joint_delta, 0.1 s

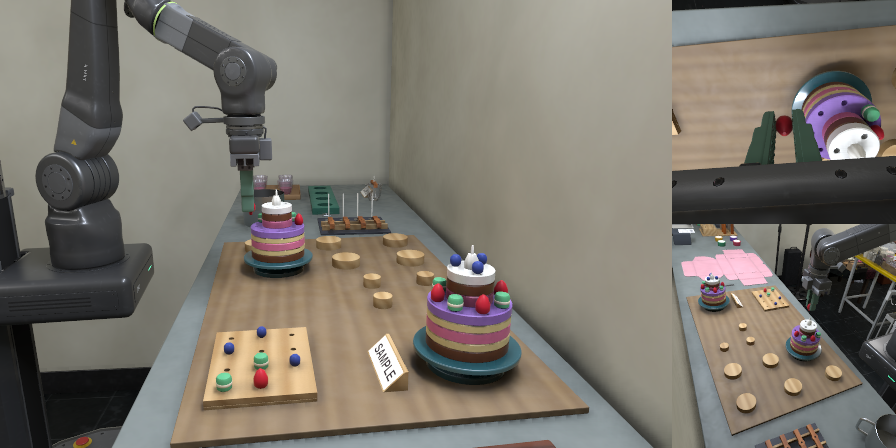R joints 24 22 95 0 63 -23, 409 -232 162, 0 0 -100, 3 100 0, 16. Torso joints 449. Base. Camera 423 -1140 357, 15 96 -25, 99 -16 0

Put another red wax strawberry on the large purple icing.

R438472523504506560494 B500500500
